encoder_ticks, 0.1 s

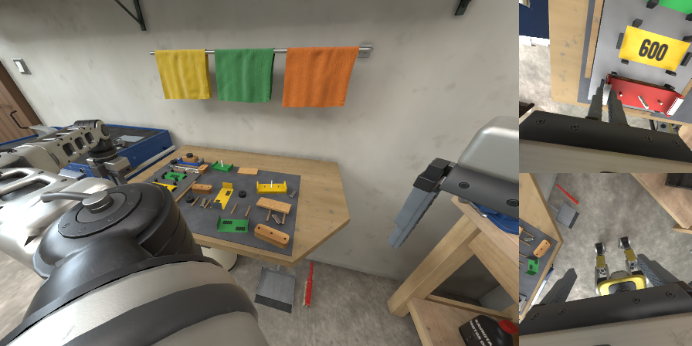R joints 120 10 -79 104 -58 98 -81, 278 29 282, 0 0 -100, 0 -100 0, 110. L joints 95 129 -93 59 87 -89 -28, -37 745 60, 0 0 -100, 66 -75 0, 11. Torso joints 419. Base. Head 56 32. Camera 90 74 433, 47 70 -54, 83 -56 0
3408,2161,1154,3229,1393,3159,1127,110,3131,3511,985,2718,3036,1040,1725,11,419,0,0,2048,2685,2417

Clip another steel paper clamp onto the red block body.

3408,2161,1154,3229,1393,3159,1127,110,3141,3511,970,2717,3034,1049,1724,0,419,0,0,2048,2685,2417
